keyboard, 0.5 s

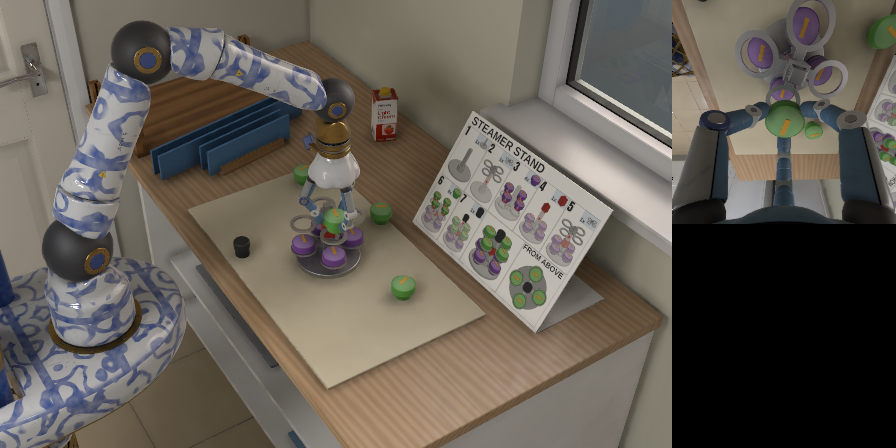R -6 1040 1308, 1 100 1, 100 -1 2, 40, tips 0 -27 146, 25 14 146, -25 15 146. Camera 1192, 0 63 78, 100 0 0

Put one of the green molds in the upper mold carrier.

> a2 f4 w1 x15 thumb 0 -3 1 index 4 3 2 middle -3 2 1
